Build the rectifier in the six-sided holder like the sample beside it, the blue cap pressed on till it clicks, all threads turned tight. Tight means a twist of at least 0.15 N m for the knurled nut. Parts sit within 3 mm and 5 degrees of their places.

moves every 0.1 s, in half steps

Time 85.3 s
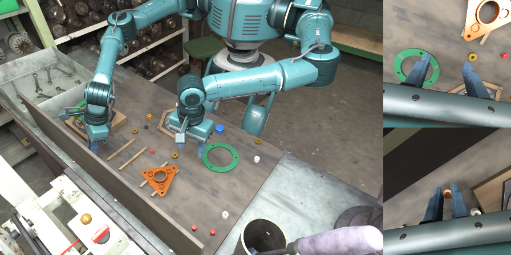C545 R418652376469593481447500585014e438585461 L497638363500600500414500552055e571574377

R575470533 L506508444500516500500
R588476540499496498500 L504510472
R590474539 L501504489498504501500
R592476541501498498500
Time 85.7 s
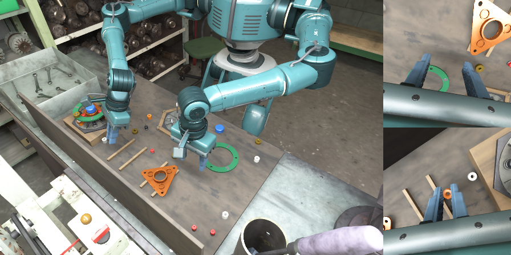C545 R434646384470593479445501584014e433581467 L498640356500600501419499558055e570576378

R594476540502498499500
R592476541
R591478539500498500500
R593478538499496498500
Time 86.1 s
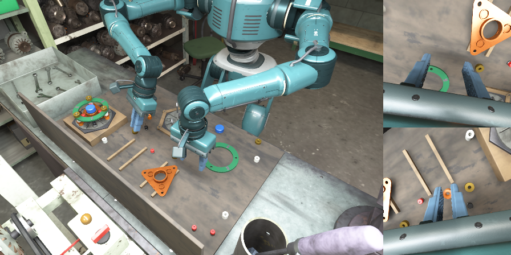C545 R454641393470593479444500583014e432578468 L498640356500600500419500559055e570576378

R594480540
R594484540501498498500
R589490537502498499500
R572498530
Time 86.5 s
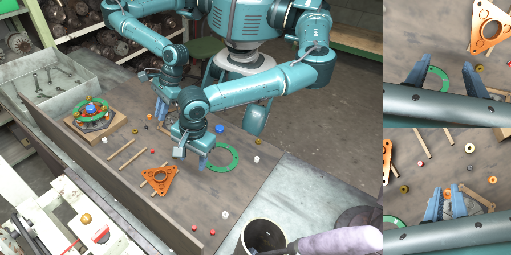C545 R473637401471593479442501582014e434577464 L498640356500600500419500559055e570576378

R549506523500498500500
R525508513
hold
hold
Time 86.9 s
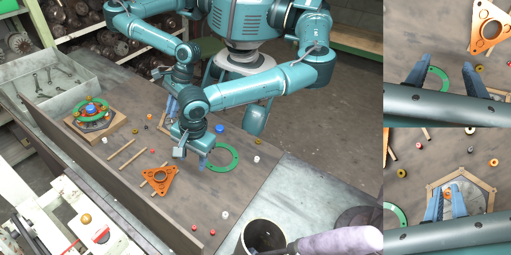C545 R480638405471593479442501581014e436577462 L498640356500600500419500559055e570576378

hold
R499504498
R501510498
R502514499
R500520500
